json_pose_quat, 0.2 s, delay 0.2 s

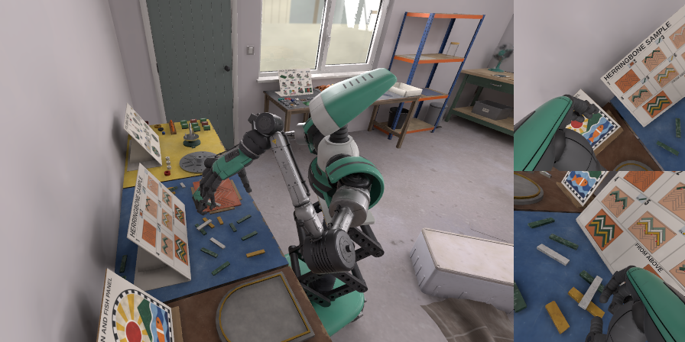R 568 7 40, -18 16 -97, 55 83 4, 11, tips 17 29 107, 17 65 108, 7 43 74, -10 41 66, -21 39 59. L 445 318 404, 0 0 -100, -98 -19 0, 96, tips 15 12 123, 21 -106 124, 4 -106 125, -13 -107 122, -28 -104 102. Base. Camera 383 881 837, -2 -84 -55, -100 1 3
{"right": {"position": [0.568, 0.007, 0.040], "rotation": [0.109, -0.286, -0.951, -0.052], "gripper": 0.011, "thumb": [0.017, 0.029, 0.107], "index": [0.017, 0.065, 0.108], "middle": [0.007, 0.043, 0.074], "ring": [-0.010, 0.041, 0.066], "little": [-0.021, 0.039, 0.059]}, "left": {"position": [0.445, 0.318, 0.404], "rotation": [0.001, 0.772, -0.635, 0.000], "gripper": 0.096, "thumb": [0.015, 0.012, 0.123], "index": [0.021, -0.106, 0.124], "middle": [0.004, -0.106, 0.125], "ring": [-0.013, -0.107, 0.122], "little": [-0.028, -0.104, 0.102]}, "base": [0.000, 0.000, 0.000]}

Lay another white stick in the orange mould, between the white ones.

{"right": {"position": [0.554, 0.100, 0.037], "rotation": [0.097, -0.320, -0.942, -0.038], "thumb": [0.017, 0.028, 0.107], "index": [0.017, 0.066, 0.108], "ring": [-0.010, 0.040, 0.065], "little": [-0.021, 0.040, 0.059]}}
